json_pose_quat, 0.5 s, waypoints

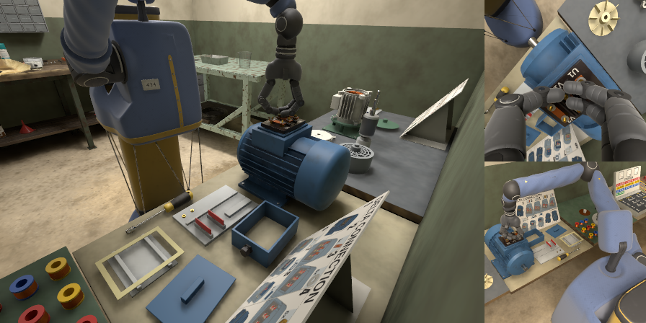R 649 181 265, -1 0 -100, 65 76 0, 0, tips 0 -13 159, 15 6 158, -15 12 161. Camera 1155 -418 534, -65 57 -51, 65 76 2
{"arm": {"position": [0.649, 0.181, 0.265], "rotation": [0.002, -0.348, -0.937, 0.001], "gripper": 0.000, "thumb": [0.000, -0.013, 0.159], "index": [0.015, 0.006, 0.158], "middle": [-0.015, 0.012, 0.161]}}

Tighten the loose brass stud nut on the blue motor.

{"arm": {"position": [0.649, 0.181, 0.267], "rotation": [0.003, -0.291, -0.957, 0.002], "gripper": 0.007, "thumb": [0.000, -0.017, 0.159], "index": [0.015, 0.011, 0.158], "middle": [-0.015, 0.017, 0.161]}}
